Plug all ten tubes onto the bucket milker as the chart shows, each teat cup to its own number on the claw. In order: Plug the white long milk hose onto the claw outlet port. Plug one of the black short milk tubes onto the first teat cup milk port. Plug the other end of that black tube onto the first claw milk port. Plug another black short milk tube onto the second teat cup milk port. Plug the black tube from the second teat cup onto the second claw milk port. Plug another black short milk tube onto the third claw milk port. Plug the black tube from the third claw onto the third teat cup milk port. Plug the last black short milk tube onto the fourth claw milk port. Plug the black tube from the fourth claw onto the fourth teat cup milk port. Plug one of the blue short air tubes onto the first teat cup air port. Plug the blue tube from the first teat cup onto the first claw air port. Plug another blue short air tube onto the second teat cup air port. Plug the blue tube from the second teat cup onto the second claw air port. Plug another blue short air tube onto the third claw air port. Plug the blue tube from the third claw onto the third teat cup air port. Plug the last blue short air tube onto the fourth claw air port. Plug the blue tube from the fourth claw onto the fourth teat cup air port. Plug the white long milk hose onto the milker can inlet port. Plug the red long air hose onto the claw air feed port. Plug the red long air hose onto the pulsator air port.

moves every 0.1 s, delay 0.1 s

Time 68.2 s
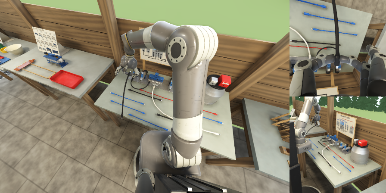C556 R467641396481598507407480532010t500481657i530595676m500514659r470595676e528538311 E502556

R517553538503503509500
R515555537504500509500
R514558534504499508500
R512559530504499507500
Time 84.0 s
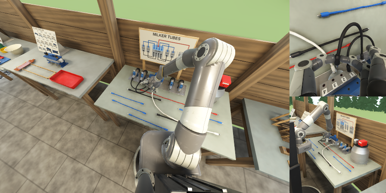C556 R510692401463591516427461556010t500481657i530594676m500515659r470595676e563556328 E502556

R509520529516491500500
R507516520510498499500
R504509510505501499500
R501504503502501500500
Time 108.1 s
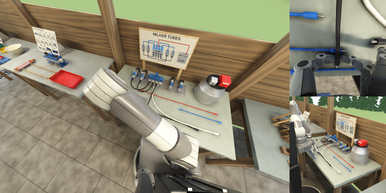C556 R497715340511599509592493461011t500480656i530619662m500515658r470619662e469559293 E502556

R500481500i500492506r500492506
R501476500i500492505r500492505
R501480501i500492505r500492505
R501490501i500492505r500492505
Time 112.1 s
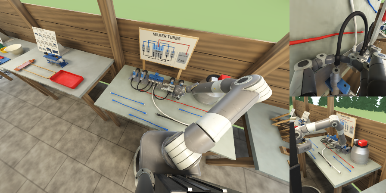C556 R559707398434567535438426525011t500481657i530599675m500515659r470599675e610584312 E502556

hold
hold
R499500501
R501500504500499500500
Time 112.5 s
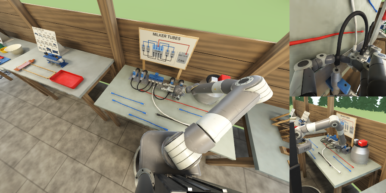C556 R559707398435566536438426525011t500481657i530599675m500515659r470599675e611584311 E502556

R503500507500498500500
R504501508
R503501507
R502500506
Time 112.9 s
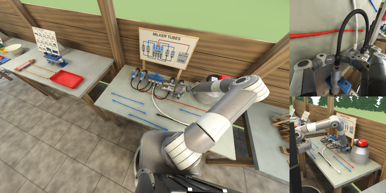C556 R561707401434566535438425524011t500481657i530599675m500515659r470599675e610585313 E502556

R502499505
R502500505
R502500505
R503499506
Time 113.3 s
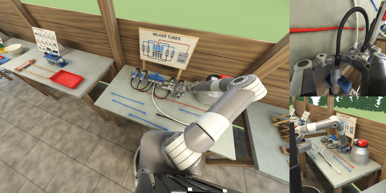C556 R561707403434566535438425524011t500481657i530599675m500515659r470599675e610586315 E502556

R504499508
R504499508
R505498510
R505498512
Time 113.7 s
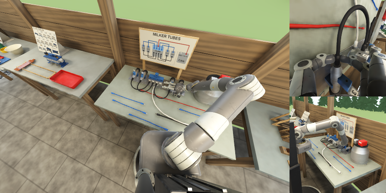C556 R562707405434566535438425524011t500481657i530599675m500515659r470599675e609587316 E502556

R505498511
R505497510
hold
hold
R502498505
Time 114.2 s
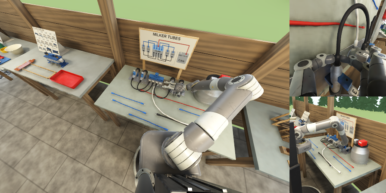C556 R562707406434566535438425525010t500481657i530599675m500515659r470599675e609587317 E502556

R500499500
R500499498
R499499497
hold
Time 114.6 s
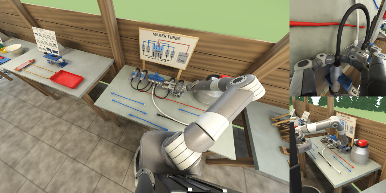C556 R562707405434566535438426524011t500481657i530599675m500515659r470599675e609587315 E502556

hold
Rt500513493m500479487
Rt500504498m500492497
Rt500499500m500500501
R499500498t500498500m500502500
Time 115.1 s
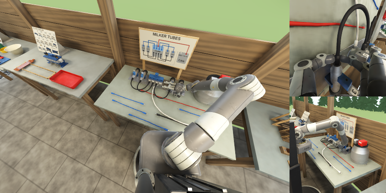C556 R562707405434567535438426524011t500481657i530599675m500515659r470599675e609587315 E502556

Rt500497499m500503499
Rt500497499m500503499
hold
Rt500499500i500505497m500503500r500505497
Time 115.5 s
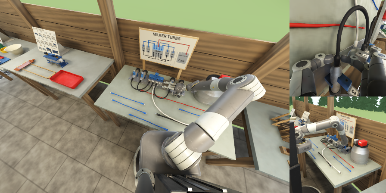C556 R562707405434566535438426524018t500477657i530599675m500518660r470599675e609587315 E502556

R501499499t500500501i500514491r500514491
R505493494i500515491r500515491
R508485487500499498500i500515490r500515490
R504471477499497491500i500512490r500512490e492460482
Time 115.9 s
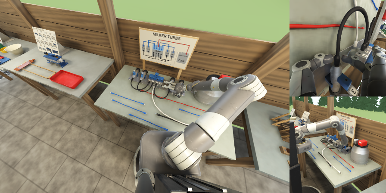C556 R563706403434566535438425524021t500476657i530611668m500521660r470611668e610585314 E502556

R495462469499493484500t500499500i500508493m500502500r500508493e482444477
R485462463500485478500i500506495r500506495e473439476
R478468458502478474500e464442479
R476479458504472475500e459450487
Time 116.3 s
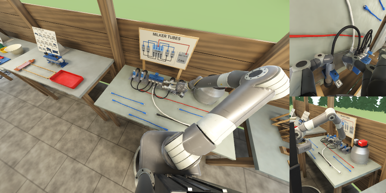C556 R563694393444577530424437519023t500476657i530622659m500522660r470622659e603564304 E502556

R474490459504467477500e457460495
R474497461503465479500e457469500
R474500461502464481500e457473502
R475500460500463483500r500500499e457477502
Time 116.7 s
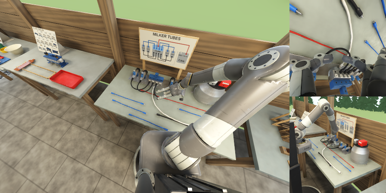C556 R551686372468594514408473472024t500475657i530624657m500523660r470624657e585546300 E502556

R475501460499462485500e458481503
R473508458497462487500r500502498e464488506
R472516457496463489500
R476527462497471495500
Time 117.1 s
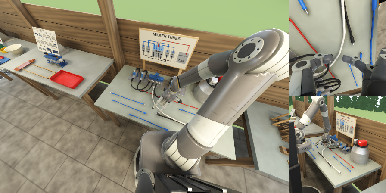C556 R542687357484599503429490430024t500475657i530624657m500523660r470621661e568538301 E502556

R480536469499480501500
R486534478500489503500
R492525487501495503500
R496513493
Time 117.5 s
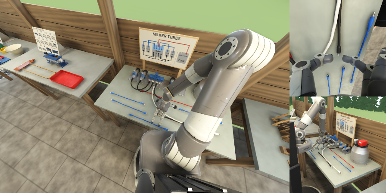C556 R531701340489599496461491408024t500475657i530624657m500523660r470623658e564542312 E502556

R499504498500500501500
R500500500
hold
R500501500
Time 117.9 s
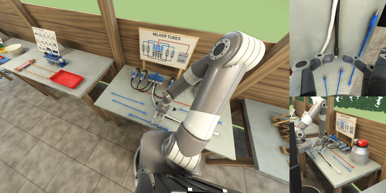C556 R530705339487599496463491407024t500475657i530624657m500523660r470623658e564544315 E502556

R500507500
R500513499
R500518499
R500519498500501500500
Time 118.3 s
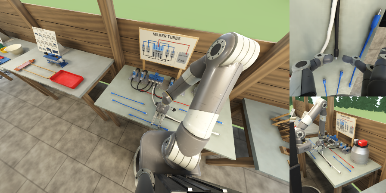C556 R530708339487599496463491407024t500475657i530624657m500523660r470623658e563546318 E502556

R498514493
R496507488
R495504487501500500500
R495504488
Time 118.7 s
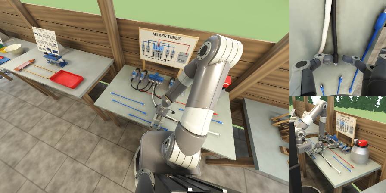C556 R529714336486599496462491408024t500475657i530624657m500523660r470623658e558550324 E502556

R497503492
hold
hold
R500500500t500499501
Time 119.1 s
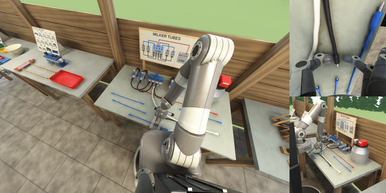C556 R528715332486599497462492408024t500475657i530624657m500523660r470623658e553550325 E502556

hold
hold
hold
R500500500500497500500
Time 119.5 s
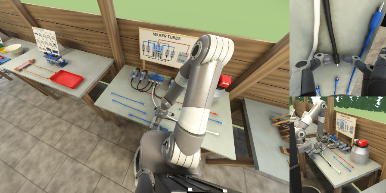C556 R528715333486599496462491408025t500475658i530624657m500523660r470623658e553550325 E502556

R501501500500493500500
R501501500500492500500
R501501501500492500500
R501502501500492500500
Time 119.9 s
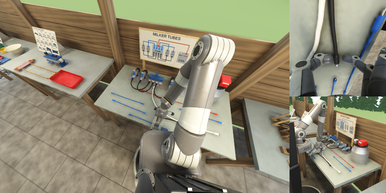C556 R528716333487599496469492405025t500475658i530624657m500523660r470623658e554550325 E502556

R501502501500493500500
hold
Rt500499501
Rt500503501m500496500r500502498
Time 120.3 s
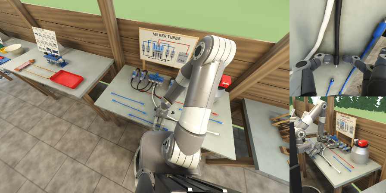C556 R529716333487599494479492403024t500476657i530624657m500523660r470623658e556551325 E502556

Rt500504501
Rm500495501
Rt500503501m500495501r500502498
Rt500503501m500495500
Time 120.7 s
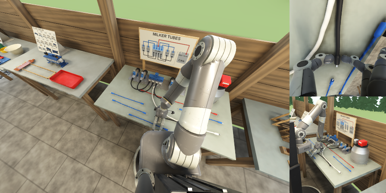C556 R529716333487599495479492403017t500479657i530624657m500519660r470622659e556551325 E502556

Rt500498500m500499499
Rt500504497i500498501m500489494r500501499
Rt500511493i500495504m500479487r500498502
R500500500t500517490i500493506m500473482r500494505
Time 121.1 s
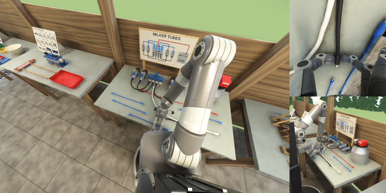C556 R529716333487599494479492403013t500479657i530623658m500516660r470621660e556551325 E502556

R500493500t500516491i500492506m500476484r500492506
R500485500t500518491i500492506m500474484r500492506
R500478500i500492506r500494504
R500476499i500492505r500498501
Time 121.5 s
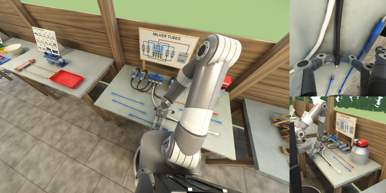C556 R529713333487599494479492403010t500481656i530614665m500514659r470611668e558549322 E502556

R500484500i500492505m500473482
Ri500492505r500503498
Ri500492504
hold
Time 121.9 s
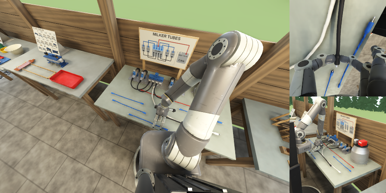C556 R529706333488599494479492403010t500481657i530606671m500515659r470604673e563544316 E502556

R500500499
Ri500495502r500503498
hold
hold
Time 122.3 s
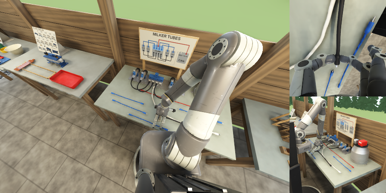C556 R529706333487599494479492403010t500481657i530598675m500515659r470605672e563544316 E502556

hold
hold
hold
R499489501500501499500
R499476503500504499500
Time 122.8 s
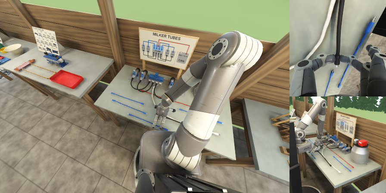C556 R529706333487599494479491403010t500481657i530595676m500515659r470605672e563544315 E502556

R499461505500507498500
R498450507500509497500e492470452
R497444507500511496500
R497443507500512496500
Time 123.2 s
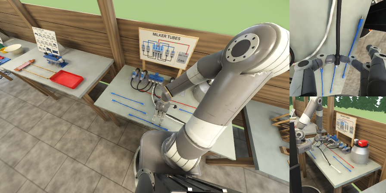C556 R528690335490599496469493405010t500481657i530595676m500515659r470606672e562534299 E502556

R498446508500512498500
R497451509500513499500
R496454510500514499500
R494451514500521500500
